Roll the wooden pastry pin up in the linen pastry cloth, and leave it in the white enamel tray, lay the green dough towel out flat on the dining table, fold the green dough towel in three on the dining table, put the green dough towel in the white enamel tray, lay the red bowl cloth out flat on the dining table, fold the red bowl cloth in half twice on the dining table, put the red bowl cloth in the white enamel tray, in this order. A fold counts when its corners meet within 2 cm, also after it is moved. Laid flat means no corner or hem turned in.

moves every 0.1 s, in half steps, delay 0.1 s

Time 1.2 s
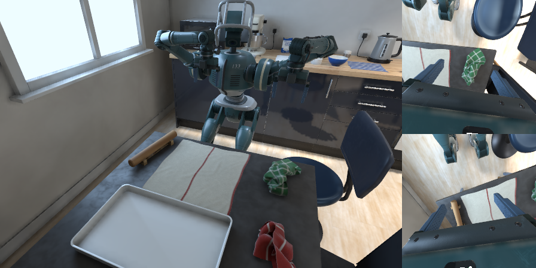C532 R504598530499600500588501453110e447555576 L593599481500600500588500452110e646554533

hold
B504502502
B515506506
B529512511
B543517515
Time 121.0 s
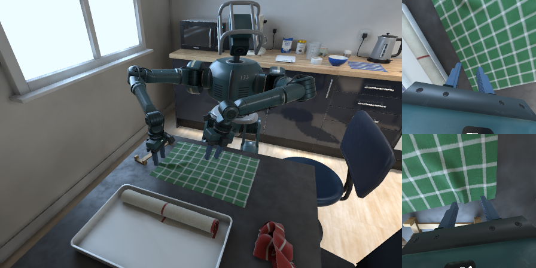C532 R452667458501600497464498407056e419588523 L508642432474597496585524547036e594576454

R505532503502504501500
R500524500
R498516499
hold
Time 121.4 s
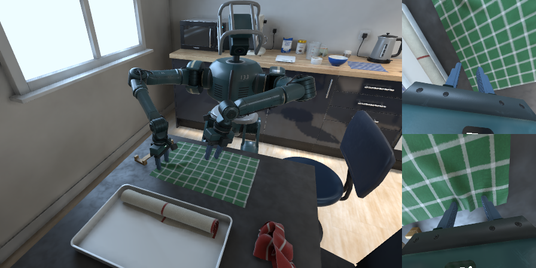C532 R453674460500600500459500409056e420589520 L508642432474597496585524547036e594576454

hold
hold
R498506499500500500504
R497504496500500500508
R497504494
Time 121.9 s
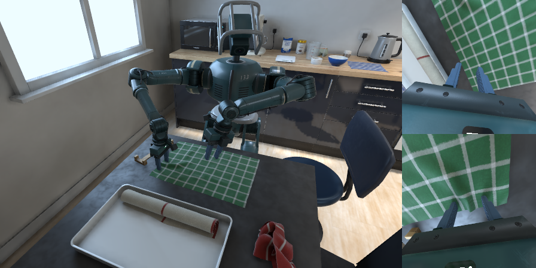C532 R453674460500600500459500409057e420589520 L508642432474597496585524547036e594576454

R496504495500500500505
R496504495
R497504496
R497496496
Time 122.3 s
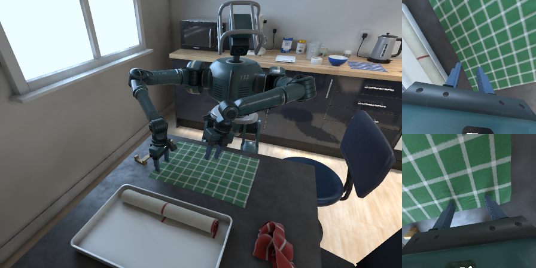C532 R453674459500600500459500409069e421589519 L508642432474597496585524547036e594576454

R499488497
R499478497498500499500
R502470501498502499467
R506460510500508500500 L496502500498506499500
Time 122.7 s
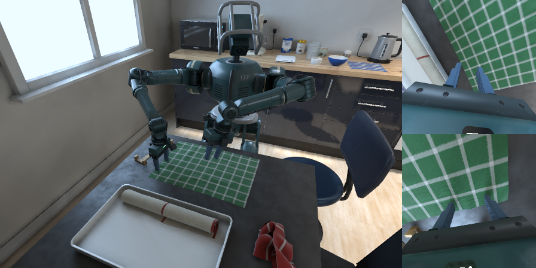C532 R453672458500600500459500409069e420588520 L508642432474597496585524547036e594576454

R516452522500516500500 L489506499494512499500
R529454540500534500500 L481510497488522496500
R539462559500550500500 L475514496483530493500
R547472573501560498500e488478535 L469518495480538491500
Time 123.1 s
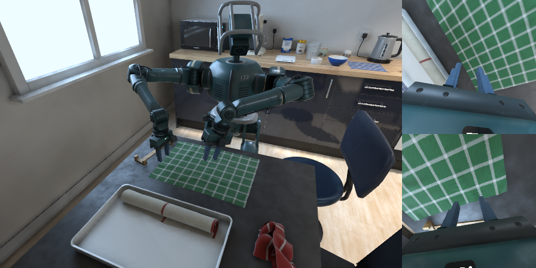C532 R455664462500600499452499413045e419584524 L507643432475597495588525541036e591577454

R554478578501564498500e494476528 L465520493480542491500
R561482578501568498500 L463520494480542491500
R563486570501568498500 L457520495481540490500
R571492558503570499500 L449522498482536488500
